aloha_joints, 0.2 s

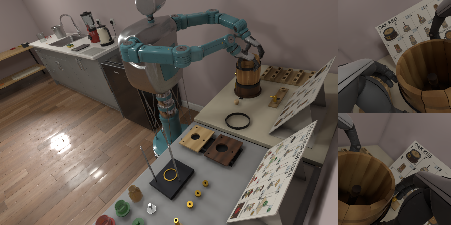R joints 87 -7 -88 57 53 -61 66, 596 126 974, -3 17 -99, 99 16 0, 62, tips 18 9 124, 24 86 126, 6 86 125. L joints 84 58 -86 94 68 -46 46, 586 282 969, 0 -24 -97, -100 2 -1, 65, tips 16 -6 124, 24 -86 125, 6 -86 125. Torso joints 326. Base. Camera 898 -987 1575, -54 60 -60, 82 53 -21
[1.460, 1.018, -1.495, 1.633, 1.189, -0.810, 0.796, 0.67, 0.016, -0.006, 0.124, 0.024, -0.086, 0.125, 0.006, -0.086, 0.125, 1.525, -0.122, -1.535, 0.993, 0.917, -1.061, 1.156, 0.65, 0.018, 0.009, 0.124, 0.024, 0.086, 0.126, 0.006, 0.086, 0.125, 0.326, 0.000, 0.000, 0.000]

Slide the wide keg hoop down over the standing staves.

[1.467, 1.027, -1.492, 1.624, 1.204, -0.821, 0.766, 0.67, 0.015, -0.007, 0.124, 0.024, -0.086, 0.125, 0.006, -0.086, 0.125, 1.519, -0.083, -1.525, 1.029, 0.918, -1.051, 1.156, 0.64, 0.016, 0.008, 0.124, 0.024, 0.085, 0.125, 0.006, 0.087, 0.125, 0.326, 0.000, 0.000, 0.000]
